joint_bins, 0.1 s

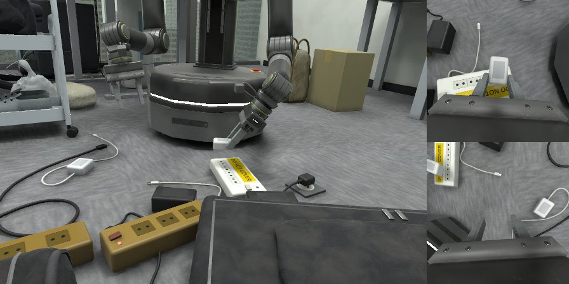R joints 3 -7 97 9 -91 -39, 435 -133 198, 14 28 -95, 65 -75 -12, 54. L joints 2 8 74 45 -72 -89, 420 182 109, 13 -56 -82, -97 -23 0, 39. Torso joints 214. Camera 1262 321 433, -91 -21 -36, -24 97 5

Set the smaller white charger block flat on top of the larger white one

130 130 123 136 132 115 126 134 121 122 121 125 124 64 128
